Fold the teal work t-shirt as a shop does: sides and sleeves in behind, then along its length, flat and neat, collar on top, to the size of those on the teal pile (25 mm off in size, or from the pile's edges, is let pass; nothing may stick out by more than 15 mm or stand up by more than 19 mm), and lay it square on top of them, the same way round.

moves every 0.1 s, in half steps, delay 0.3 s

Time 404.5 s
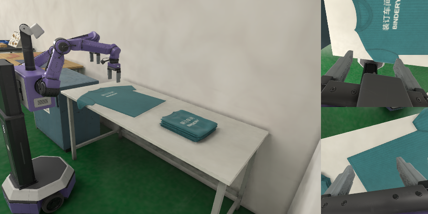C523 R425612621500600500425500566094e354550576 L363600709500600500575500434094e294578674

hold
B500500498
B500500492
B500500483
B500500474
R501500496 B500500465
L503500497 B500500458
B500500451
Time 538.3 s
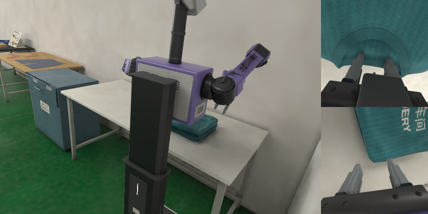C523 R618636576485598513425480562057e626529504 L535661604500600500437500422048e456578599

hold
hold
hold
hold
hold
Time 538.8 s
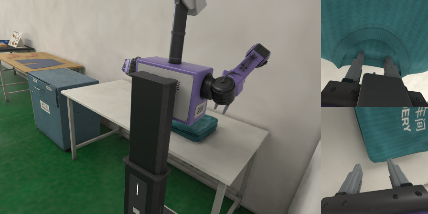C523 R618636576484598513425480562057e626529504 L535661604500600500437500422048e456578599

L500502500
hold
hold
L500504500500502500490
L500504500500502500490
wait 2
L500504500500500500493
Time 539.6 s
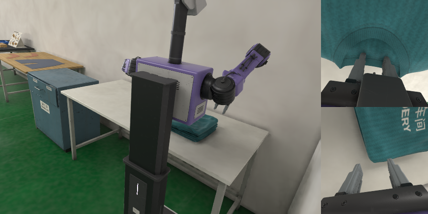C523 R618636576485598513425480562057e626529504 L535661604500600500437500422038e456578599

hold
hold
hold
L500502500500500500493
hold
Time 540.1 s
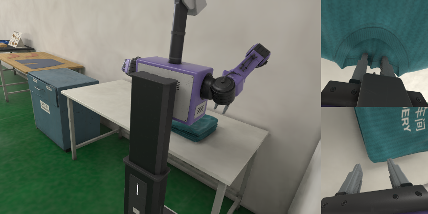C523 R618636576485598513425480562057e626529504 L535661604500600500437500423031e456578599

L498504500500500500493
hold
L498504500500500500493
hold
L500504502500500500496
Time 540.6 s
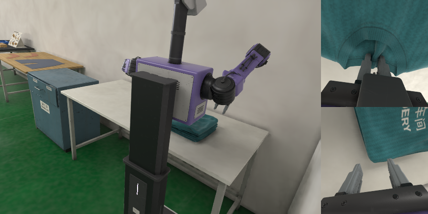C523 R618636576484598513425480562057e626529504 L535661604500600500437500423018e456578599

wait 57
L500500500
hold
hold
L500498502
L498494501
L498488501500500502495
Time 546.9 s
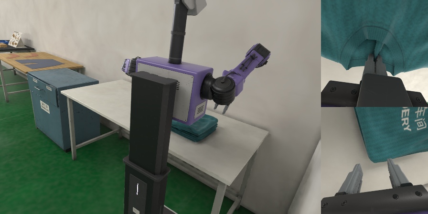C523 R618636576484598513425480562057e626529504 L535661604500600500437500423006e456578599

L497484503
L497480503
L495478503
L495478505
L492476506
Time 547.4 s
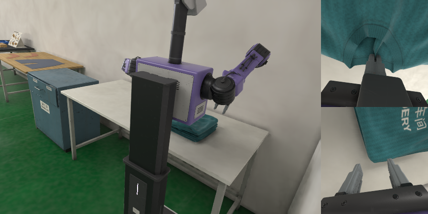C523 R618636576484598513425480562057e626529504 L535658605499600500437499423003e456577599

L492476506
L490476508
L487476509
L487474511
L484472513
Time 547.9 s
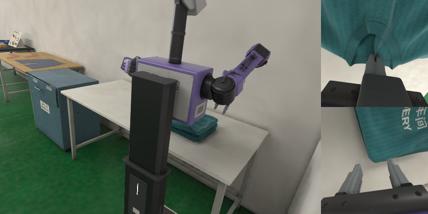C523 R618636576484598513425480562057e626529504 L533653606500600500437499423003e453574598

L482472516
L479472517
L475472518
L472476520
L472480522
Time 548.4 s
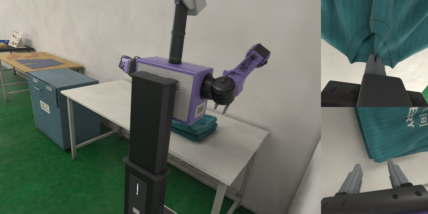C523 R618636576484598513425480562057e626529504 L530648608500600500437500423003e450572597

L471486524
L471492524e474502487
L471496526
L469500523
L467500525
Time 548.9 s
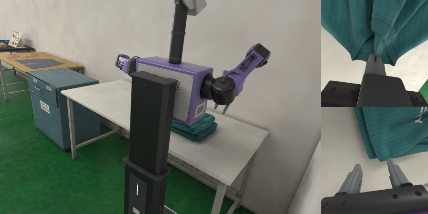C523 R618636576484598513425480562057e626529504 L524644613500600500437500423003e445570595

L466502527
L466502529
L466502529
L466502527
L465504526
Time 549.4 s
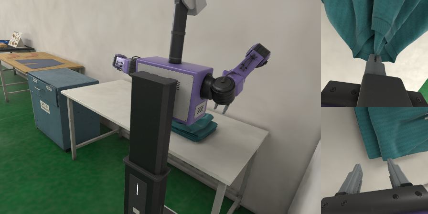C523 R618636576484598513425480562057e626529504 L518644618500600500437499423003e441570593

L466504527
L467504525
L469504525
L469504523
L469504523
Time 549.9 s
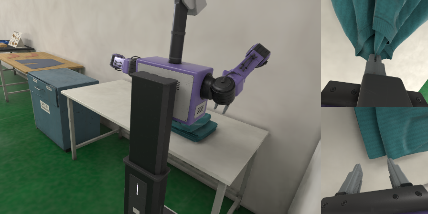C523 R618636576484598513425480562057e626529504 L511645624499600500437499423003e437569591

L472504522502500500500
L472506522
L474506522
L474506520
L477506519
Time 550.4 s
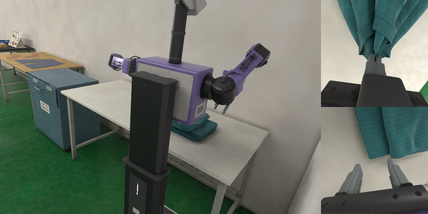C523 R618636576484598513425480562057e626529504 L505646629499600500437500423003e435569589

L477506517
L480506515
L480506515
L482506514
L482506514
